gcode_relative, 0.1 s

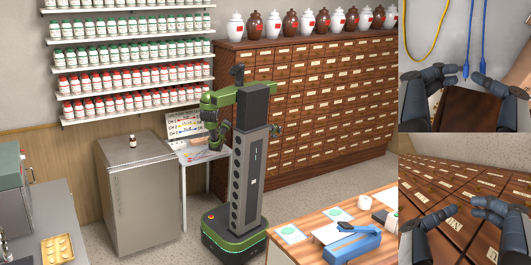R 223 -710 55, 17 -64 -75, 8 77 -64, 20, tips 0 -19 130, 12 18 131, -12 18 131. L 460 -204 19, 4 -1 -100, 100 8 3, 20, tips 0 19 129, 12 -18 131, -12 -18 131. Base. Camera -1659 1605 1385, 73 -54 -41, -60 -80 0

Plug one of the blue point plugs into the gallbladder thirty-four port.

T1 G91 G1 X0.0 Y0.0 Z0.0 A0.0 B0.0 C0.0 S20.1
T2 G91 G1 X0.2 Y0.1 Z-4.9 A0.0 B0.0 C0.0 S20.0
